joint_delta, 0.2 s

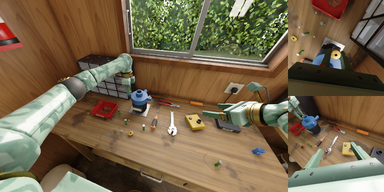R joints 60 65 -55 126 84 -62 -146, 486 -187 251, 56 51 -65, 67 -74 0, 90. L joints 81 30 -70 57 112 -116 -14, 601 279 158, 0 0 -100, 97 22 0, 28. Torso joints 391. Base. Head 17 41. Camera 130 25 576, 72 22 -66, 29 -96 0

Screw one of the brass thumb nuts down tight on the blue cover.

R500501500500500501499500 L492495517498492489189490 B500500500
